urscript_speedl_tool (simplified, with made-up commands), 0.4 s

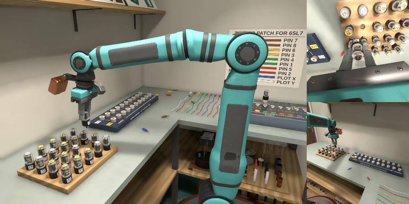R -283 341 833, -14 99 4, -31 0 -95, 28. Base. Camera 514, 0 33 95, 100 2 0

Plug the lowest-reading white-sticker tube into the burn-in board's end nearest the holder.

speedl(in_tool([-0.076, -0.214, 0.003, 0.01, 0.01, 0.05]), a=5)
rq_move(255)
set_base([0.000, 0.000, 0.000])
